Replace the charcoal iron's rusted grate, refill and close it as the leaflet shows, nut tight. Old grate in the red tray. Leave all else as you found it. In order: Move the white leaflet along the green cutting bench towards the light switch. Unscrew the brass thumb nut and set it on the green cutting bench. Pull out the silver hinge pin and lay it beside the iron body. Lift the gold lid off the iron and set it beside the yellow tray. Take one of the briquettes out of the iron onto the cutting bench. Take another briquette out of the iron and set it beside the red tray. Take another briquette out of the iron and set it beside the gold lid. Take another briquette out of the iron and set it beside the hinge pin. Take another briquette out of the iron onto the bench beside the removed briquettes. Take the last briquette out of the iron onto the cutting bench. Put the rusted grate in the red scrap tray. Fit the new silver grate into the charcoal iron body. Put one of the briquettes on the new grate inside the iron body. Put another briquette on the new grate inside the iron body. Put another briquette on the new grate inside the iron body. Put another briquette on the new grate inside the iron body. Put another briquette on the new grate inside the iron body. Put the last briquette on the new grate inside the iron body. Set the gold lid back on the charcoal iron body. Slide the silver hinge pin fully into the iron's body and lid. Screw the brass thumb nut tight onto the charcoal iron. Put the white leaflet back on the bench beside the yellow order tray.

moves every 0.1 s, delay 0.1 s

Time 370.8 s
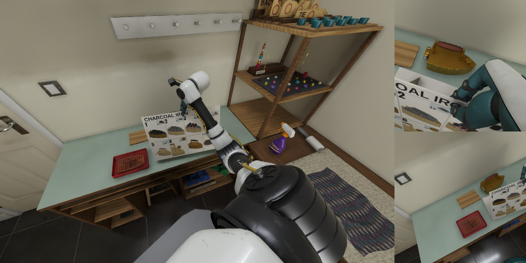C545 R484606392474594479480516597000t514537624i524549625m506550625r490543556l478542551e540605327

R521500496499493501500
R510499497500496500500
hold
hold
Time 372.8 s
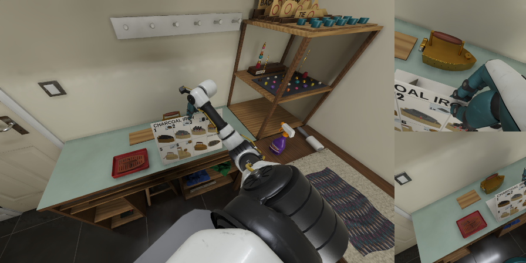C545 R487618400474594477477517596000t514537624i524549625m506550626r490543556l478542551e543605326

R498499502
hold
hold
hold
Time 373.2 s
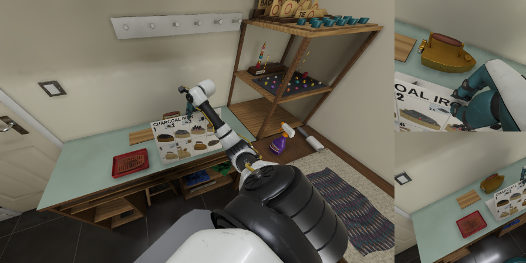C545 R486618401474594477477517596000t514537624i524550626m506550626r490543556l478542551e541605326

R498500505
R495502511
R493504518
R492505520
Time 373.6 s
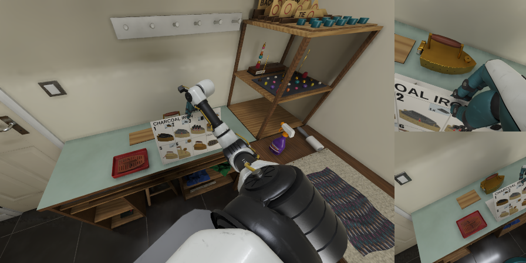C545 R485619405474594477477517596000t514537624i524550626m506550626r490543556l478542551e537605327

R491507521
R492507520
R493506516i498491497
R495504512
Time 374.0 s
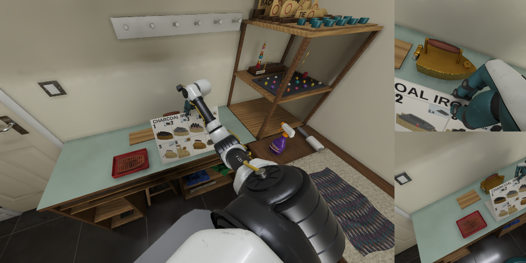C545 R482623413474594477477518596000t515537624i524551626m506550625r490543556l478542551e528602330

R497502506
hold
hold
hold
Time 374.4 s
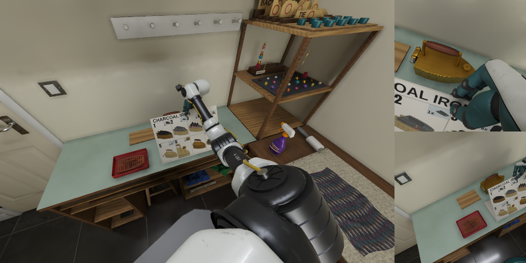C545 R481623415474594477477517596000t515537624i525551626m506550625r490543556l478542551e526601331

Rt501512496i498495498m500495497
Rt500499500i500501500m500499500
Rt500498500i500502501m500502500
Rt500497500i500504501m500505500
Rt500491500i500513500m500515501r500499502l500499501
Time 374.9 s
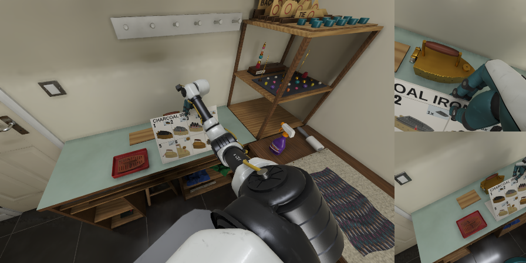C545 R481624415474594477477517596004t515534624i525553627m506552626r490543556l478542551e526601331

Rt500481500i498523497m500524499r500497503l501497503
Rt500487500i499520499m500519499r500499505l500499504
Ri499512499m500510499r500499504l500499503
Ri500502500m500502500l501499505
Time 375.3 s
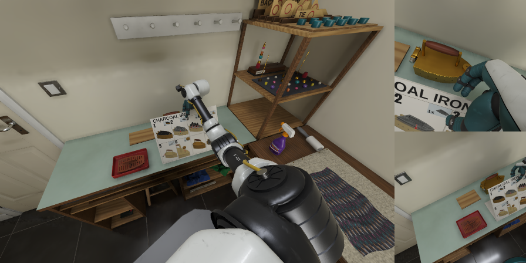C545 R481624415474594477477517596041t515519624i524575625m506575625r490541561l478540555e527601331

Rr500500502
R501493500r500500502l501500504
R504484502r500500502l500500502
R506473504r500500502
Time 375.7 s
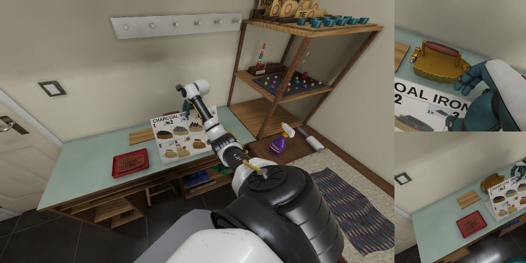C545 R482622415474594477477517596041t515519624i524574625m506575625r490541563l479539559e527600331

R507465504r500500502
R505464503r500500502
R503467500
R501476498
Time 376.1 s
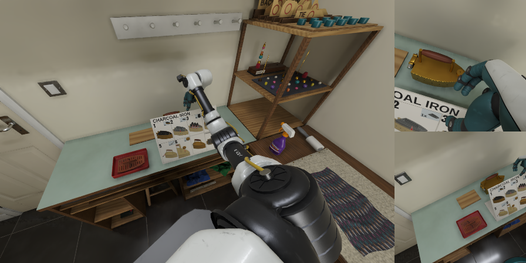C545 R484610417474594478478517596041t515519624i524574625m506575625r490541566l478539559e526595335

R500486498
hold
hold
hold
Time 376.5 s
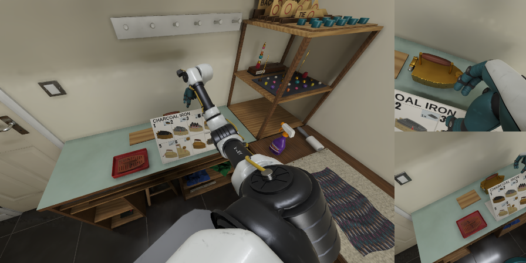C545 R484607417474594477477517596041t515519624i524574625m506575625r490541566l479539559e526593336

hold
hold
hold
hold
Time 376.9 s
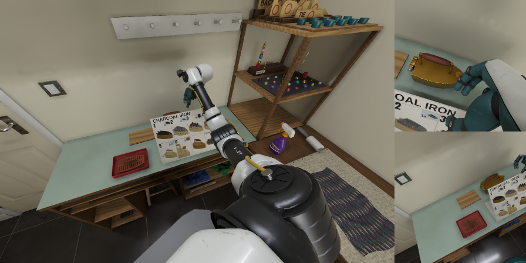C545 R484607417474594477477517596041t515519624i524574625m506575625r490541566l479539559e526593336

hold
hold
hold
hold
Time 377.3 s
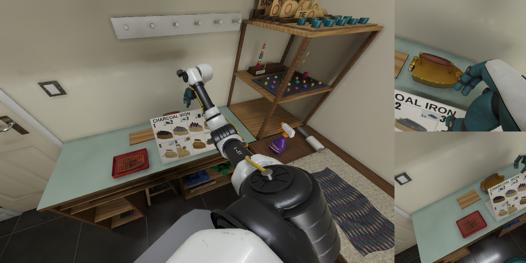C545 R484607417474594477477517596041t515519624i524574625m506575625r490541566l479539559e526593336

done
